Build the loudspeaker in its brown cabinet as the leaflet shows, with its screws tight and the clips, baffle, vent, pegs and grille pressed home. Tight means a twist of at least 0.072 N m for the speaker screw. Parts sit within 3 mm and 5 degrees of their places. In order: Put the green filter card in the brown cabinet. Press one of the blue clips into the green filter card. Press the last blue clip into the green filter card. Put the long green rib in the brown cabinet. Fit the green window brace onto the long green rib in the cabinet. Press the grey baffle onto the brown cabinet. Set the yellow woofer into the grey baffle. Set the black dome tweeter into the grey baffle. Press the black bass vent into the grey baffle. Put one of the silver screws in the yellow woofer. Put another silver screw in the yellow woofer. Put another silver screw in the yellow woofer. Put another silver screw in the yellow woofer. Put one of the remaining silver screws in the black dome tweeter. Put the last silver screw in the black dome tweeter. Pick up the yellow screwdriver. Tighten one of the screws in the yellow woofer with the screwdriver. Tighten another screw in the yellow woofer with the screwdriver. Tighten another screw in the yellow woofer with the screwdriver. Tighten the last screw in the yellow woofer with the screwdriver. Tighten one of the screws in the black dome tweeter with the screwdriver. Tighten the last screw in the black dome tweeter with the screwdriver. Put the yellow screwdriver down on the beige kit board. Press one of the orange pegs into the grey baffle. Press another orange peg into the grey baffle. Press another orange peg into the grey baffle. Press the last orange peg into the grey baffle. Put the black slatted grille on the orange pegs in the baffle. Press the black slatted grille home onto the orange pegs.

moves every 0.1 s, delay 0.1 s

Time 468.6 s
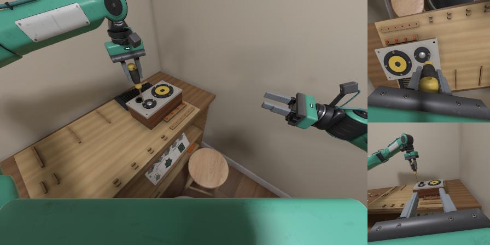C551 R567567334413500549549499587048e662563227 L450567364501600501423501436033e376528310 E500550

L499499498500444500500
L500499498500444500500e502489497
L500499499500444500500
L499499499500444500500
L499499499500443500500e502492498
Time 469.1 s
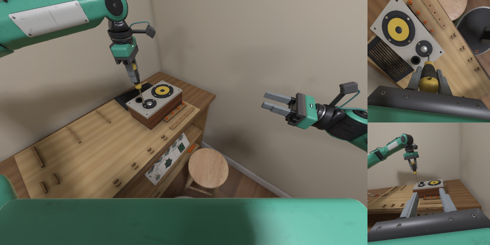C551 R567567334413500549549499587048e662563227 L450567364501600501513500401033e376523309 E500550

L500499499500443499500
L500499499500444499500e503489497
L499499499500444500500
L499498499500444500500e504488497
L499499499500444500500
